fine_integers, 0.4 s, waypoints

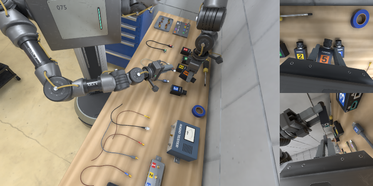R 361 378 97, -15 98 -10, -9 -12 -99, 9. L 433 470 83, 12 4 -99, 61 -79 4, 43. Camera 768 15 609, -49 26 -83, 32 94 11
36059,37773,9675,-16783,-431,1953,949,43322,46976,8286,-29645,-10116,-2078,4346

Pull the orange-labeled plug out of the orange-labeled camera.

36061,37778,9681,-16784,-427,1945,31,41557,51141,5514,-27266,-13569,-2927,3356
